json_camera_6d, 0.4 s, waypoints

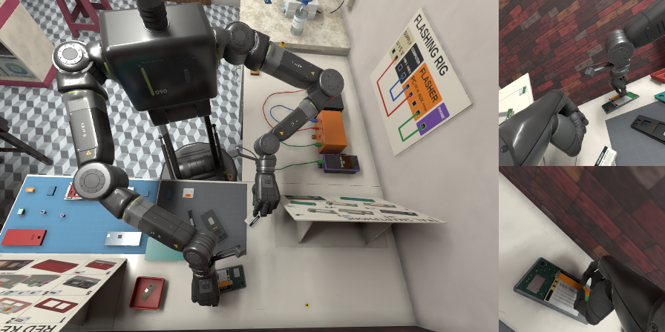R -114 384 707, -10 42 90, 13 90 -41, 0, tips 18 35 106, 19 56 108, 7 44 65, -10 42 58, -22 41 52. L 21 153 723, -20 84 51, -19 -54 82, 0, tips 21 -44 80, 17 -48 124, 6 -43 74, -10 -41 67, -22 -38 60. Base. Camera 825, 9 -42 -90
{"right": {"position": [-0.114, 0.384, 0.707], "rotation": [0.986, -0.082, 0.144, 0.135, 0.904, -0.406], "gripper": 0.000, "thumb": [0.018, 0.035, 0.106], "index": [0.019, 0.056, 0.108], "middle": [0.007, 0.044, 0.065], "ring": [-0.010, 0.042, 0.058], "little": [-0.022, 0.041, 0.052]}, "left": {"position": [0.021, 0.153, 0.723], "rotation": [-0.962, -0.067, -0.266, -0.189, -0.541, 0.819], "gripper": 0.000, "thumb": [0.021, -0.044, 0.080], "index": [0.017, -0.048, 0.124], "middle": [0.006, -0.043, 0.074], "ring": [-0.010, -0.041, 0.067], "little": [-0.022, -0.038, 0.060]}, "base": [0.000, 0.000, 0.000]}

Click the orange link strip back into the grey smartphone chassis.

{"right": {"position": [-0.114, 0.386, 0.711], "rotation": [0.986, -0.083, 0.144, 0.135, 0.904, -0.406], "gripper": 0.000, "thumb": [0.017, 0.038, 0.105], "index": [0.020, 0.053, 0.106], "middle": [0.007, 0.044, 0.065], "ring": [-0.011, 0.042, 0.058], "little": [-0.021, 0.040, 0.053]}, "left": {"position": [-0.024, 0.237, 0.719], "rotation": [-0.913, -0.209, -0.351, -0.138, -0.651, 0.746], "gripper": 0.000, "thumb": [0.022, -0.045, 0.081], "index": [0.017, -0.048, 0.125], "middle": [0.006, -0.043, 0.074], "ring": [-0.010, -0.040, 0.067], "little": [-0.022, -0.038, 0.060]}, "base": [0.000, 0.000, 0.000]}
